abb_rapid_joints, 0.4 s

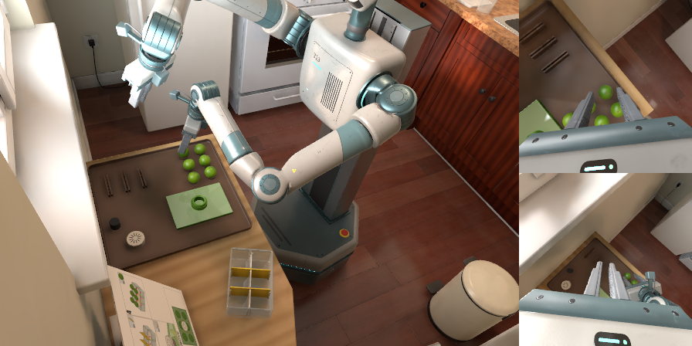R joints 121 10 -108 71 -79 102 117, 707 -121 364, 18 -39 -90, -90 -44 1, 17. L joints 64 -2 -67 97 -125 99 44, 553 -180 73, 18 -25 -95, -65 -75 7, 54. Torso joints 616. Base. Camera 945 699 1041, -43 -50 -75, -83 55 11
T_ROB_R: MoveAbsJ [121.3,9.9,-108.5,70.6,-79.5,102.1,117.0], vmax, fine, tool0;
T_ROB_R: g_MoveTo 16.7;
T_ROB_L: MoveAbsJ [64.2,-1.7,-67.4,96.9,-125.5,98.8,44.5], vmax, fine, tool0;
T_ROB_L: g_MoveTo 53.9;
Set_torso [616.5];
Set_base [0.0,0.0,0.0];

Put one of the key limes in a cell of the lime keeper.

T_ROB_L: MoveAbsJ [62.2,-1.9,-69.0,94.2,-127.6,95.5,43.4], vmax, fine, tool0;
Set_base [-0.1,0.2,0.0];
